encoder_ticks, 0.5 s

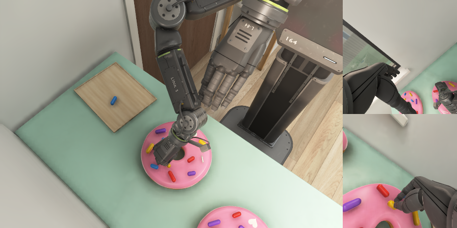R joints 87 33 -121 93 40 -58 103, 579 -166 879, 0 0 -100, 96 -27 0, 0, tips 11 33 105, 15 42 105, 5 37 58, -8 34 51, -18 34 46. L joints 147 -4 -120 73 120 -69 65, 518 -90 1323, 0 0 -100, -100 0 0, 81, tips 13 10 103, 18 -89 104, 3 -90 105, -11 -90 102, -24 -88 86. Torso joints 786. Base. Camera 783 14 1683, -38 -31 -87, -63 77 1
3035,2421,673,3109,2508,1387,3218,0,11,33,105,15,42,105,5,37,58,-8,34,51,-18,34,46,3717,2005,686,2873,3413,1265,2791,81,13,10,103,18,-89,104,3,-90,105,-11,-90,102,-24,-88,86,786,0,0,2048

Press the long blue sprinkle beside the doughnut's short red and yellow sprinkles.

3077,2540,660,3190,2530,1308,3297,13,13,21,105,13,57,106,5,37,62,-8,34,55,-18,33,49,3719,2004,688,2869,3416,1261,2788,81,13,10,103,18,-89,104,3,-90,105,-11,-90,102,-24,-88,86,783,0,0,2048
